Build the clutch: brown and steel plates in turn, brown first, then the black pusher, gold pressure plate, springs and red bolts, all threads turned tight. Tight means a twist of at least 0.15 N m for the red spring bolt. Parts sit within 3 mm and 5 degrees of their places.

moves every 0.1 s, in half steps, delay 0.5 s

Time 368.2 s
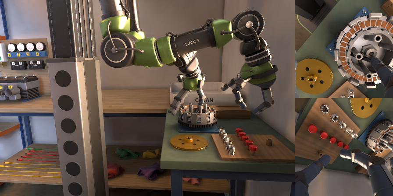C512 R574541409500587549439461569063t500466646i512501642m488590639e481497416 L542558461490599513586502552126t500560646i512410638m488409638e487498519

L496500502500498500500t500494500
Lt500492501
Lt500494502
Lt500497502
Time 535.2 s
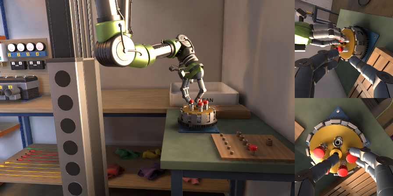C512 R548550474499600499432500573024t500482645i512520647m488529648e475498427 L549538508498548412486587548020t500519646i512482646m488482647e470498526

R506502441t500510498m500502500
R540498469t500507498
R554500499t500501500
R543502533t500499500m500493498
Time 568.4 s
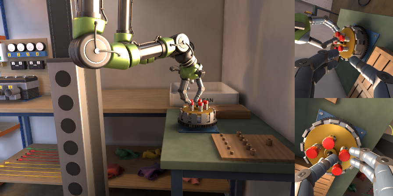C512 R545549468500600500407500463020t500481645i512518646m488518647e457498413 L550539508498548412486587548020t500519646i512482646m488482647e470498526

R498498502t500504500m500494500
Rt500504500i500496500
Rt500504500i500500501m500494499
Rt500504498i500496498m500495498
Rt500514494i500488495m500488495
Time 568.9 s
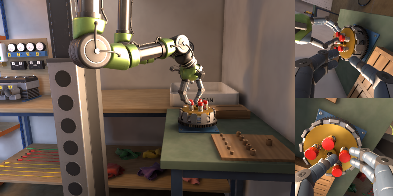C512 R545550468500600500407500463020t500481645i512518646m488518647e457498413 L549539508498548412486587548020t500519646i512482646m488482647e470498526

R498502500t500517491i500484493m500486493
R498502500500508500500t500516492i500486494
R498502498500542500500t500516493i500486495m500486495
R498500498500580500500
R500500498500610500500i500486495m500487495
R500500498500620498500t500519492i500484494m500485494
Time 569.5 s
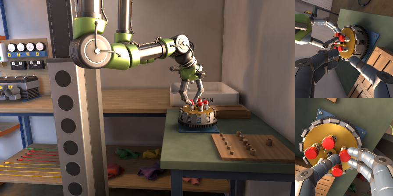C512 R545550468500600500407500463012t500485645i512515646m488513647e458498413 L549539508498548412486587548020t500519646i512482646m488482647e470498526

R499500496500624498500t500521490i500482493m500483493
R499500496500624498500t500523488i500481491m500481491
R499500496500624500500
R499500496500616500500
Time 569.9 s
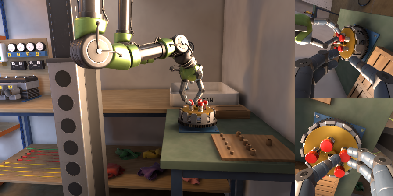C512 R545550468499600500403499475010t500486644i512514646m488512646e459498413 L549539508498548412486587548020t500519646i512482646m488482647e470498526

R500500498498582500500
hold
hold
hold
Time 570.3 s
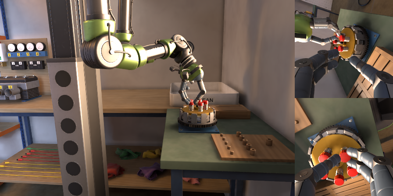C512 R545550467500600501415500553010t500486644i512514646m488512646e466498419 L549539508498548412486587548020t500519646i512482646m488482647e470498526

hold
R498470498t500512495i500490496m500490496
R500446498500494500500t500499500i500499500m500499500
R514452502500462500500t500498500i500501500m500501500
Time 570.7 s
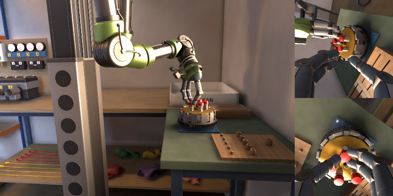C512 R545550467500600500453500588009t500486644i512514646m488512646e473498425 L549539508498548412486587548020t500519646i512482646m488482647e470498526

R531486506500422500500t500491503i500506501m500509501
R541506509500394500500t500494502
R546506510500384500500t500496502i500504501m500506501
R548500510502382500500t500497501
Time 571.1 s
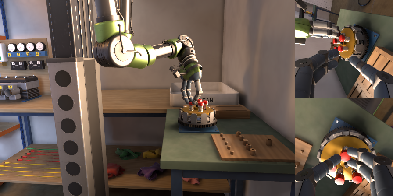C512 R545548467500600500455500589004t500491642i512513646m488510646e473498425 L549539508498548412486587548020t500519646i512482646m488482647e470498526

R548500510502380498500
R548498512502380498500m500501500
R544498510502388498500t500499500i500501500
R527500507501422496500
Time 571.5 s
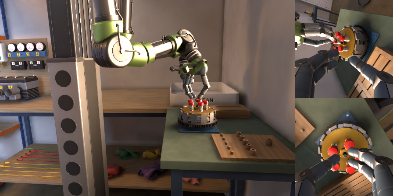C512 R551545468499600500420500561016t500483644i512517646m488516646e472498424 L549539508498548412486587548020t500519646i512482646m488482647e470498526

R506506501
R492520499502488498500
R488530498
R492528497
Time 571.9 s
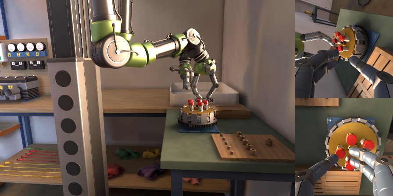C512 R559545470499600499400499493020t500481645i512518646m488518647e471498422 L550539508498548412486587548020t500519646i512482646m488482647e470498526

hold
R498504498
hold
hold
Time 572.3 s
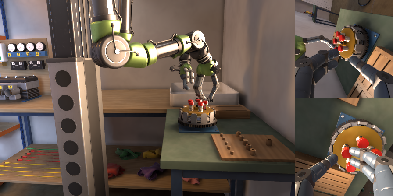C512 R561547471500600500405500468021t500481645i512519646m488518647e471498421 L549539508498548412486587548020t500519646i512482646m488482647e470498526

R496500501t500504500i500498501m500496500
R494502501i500497501m500495500
Rt500504501i500496501m500495500
Rt500502500i500502500m500495500
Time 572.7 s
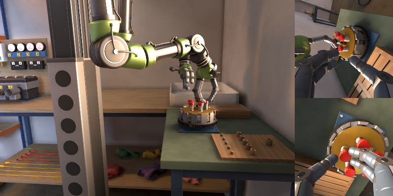C512 R561550471500600500405500468020t500481645i512517646m488518647e470498421 L550539508498548412486587548020t500519646i512482646m488482647e470498526

Rt500499500m500494500
Rt500506498i500496499m500497499
R498502500t500516493i500488496m500490495
R498504500500508500500t500524488i500481493m500483492
R498504498500542500500t500526486i500479491m500481491
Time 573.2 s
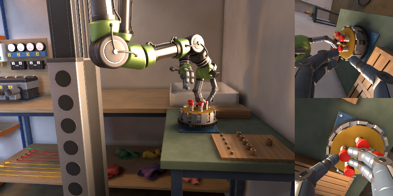C512 R560550471500600500405500468014t500483646i512515647m488515647e470498421 L549539508498548412486587548020t500519646i512482646m488482647e470498526

R498502498500584500500t500525487
R500502498500614500500
R499502496500626498500
R499502496500630498500
R499502496500630498500
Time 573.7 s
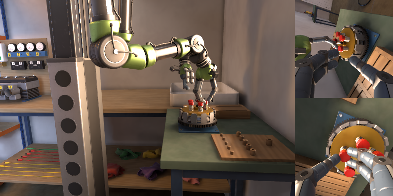C512 R560550471500600500404500471010t500486645i512514646m488511646e470498421 L549539508498548412486587548020t500519646i512482646m488482647e470498526

R499502496498630500500
R498500496498622500500
R498500496498588500500
hold
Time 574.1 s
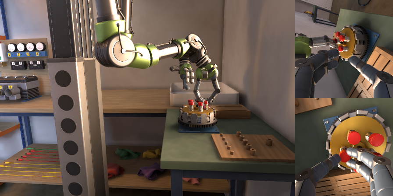C512 R561550471499600500406499535009t500486645i512514646m488511646e474498424 L549539508498548412486587548020t500519646i512482646m488482647e470498526

hold
hold
hold
R498472498t500519492i500484494m500486494
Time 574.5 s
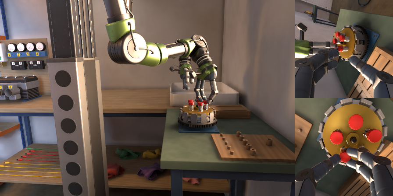C512 R561550470500600501455499589009t500486644i512514646m488511646e483496432 L549539508498548412486587548020t500519646i512482646m488482647e470498526

R494448499500494500500t500506497i500494498m500495498
R484452504500464498500t500499500i500501500m500501500
R473482510500428498500t500489503i500506501m500508501
R464504515500400500500t500489503i500509502m500511502
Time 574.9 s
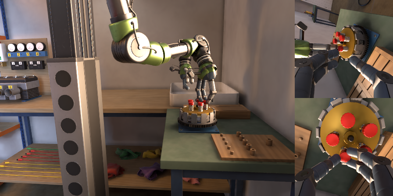C512 R560550470500600500466500594009t500486644i512514646m488511646e486495434 L549539508498548412486587548020t500519646i512482646m488482647e470498526

R462506517500390500500
R462502517500390500500t500497501
R462500517500390498500t500498501m500502500
R462498519500390498500i500501500
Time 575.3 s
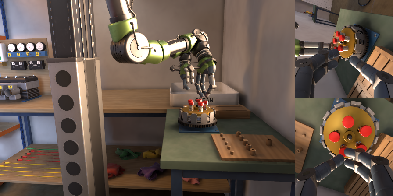C512 R559544471500600500455500589003t500490643i512511645m488509645e485496433 L550539508498548412486587548020t500519646i512482646m488482647e470498526

R462498517502388500500
R462498517502388500500
R464500515502396500500
R479502509502428498500
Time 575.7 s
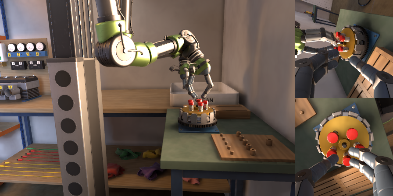C512 R553545474499600500410500544019t500481645i512517647m488517646e475498426 L549539508498548412486587548020t500519646i512482646m488482647e470498526

R494506501
R505520495500488500500
R505532495
R504528498
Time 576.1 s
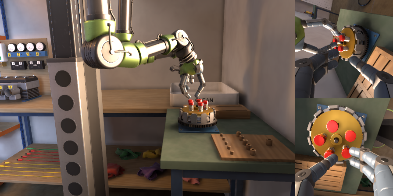C512 R547545477499600500403499477020t500480646i512518647m488518646e466498418 L550539508498548412486587548020t500519646i512482646m488482647e470498526

hold
hold
R498500498
hold
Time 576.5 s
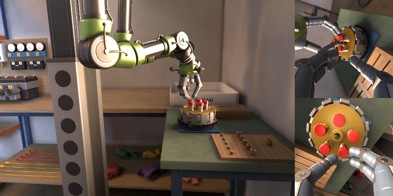C512 R545546478500600500411500455020t500480646i512518647m488518646e463498416 L549539508498548412486587548020t500519646i512482646m488482647e470498526

hold
Rt500499500
Rt500505500i500495500m500496500
R498500500
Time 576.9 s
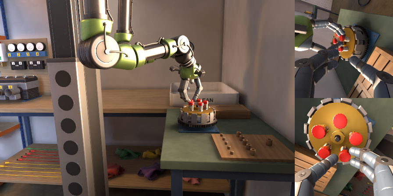C512 R546550478500600500411500455020t500481645i512518647m488518646e463498416 L549539508498548412486587548020t500519646i512482646m488482647e470498526

Ri500495500m500496500
Rt500499500i500499500m500495500
Rt500502499i500498499m500499500
Rt500512495i500491496m500493497
Rt500521490i500484493m500487494
R498502500t500520491i500485494
